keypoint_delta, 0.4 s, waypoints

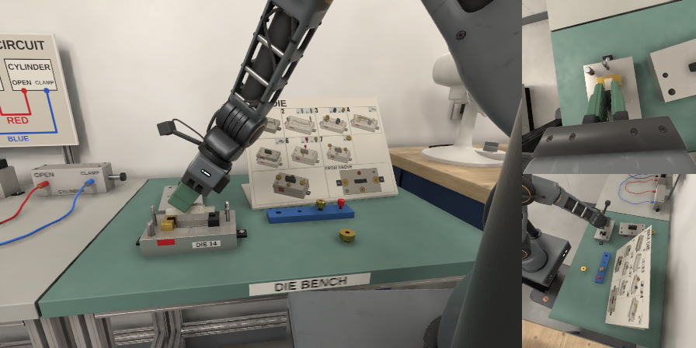R -154 192 450, -64 77 -8, -12 0 99, 11. Base. Camera 276, 0 30 95, 100 1 0

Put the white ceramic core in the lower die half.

R500503500500501511502501490 B500500500
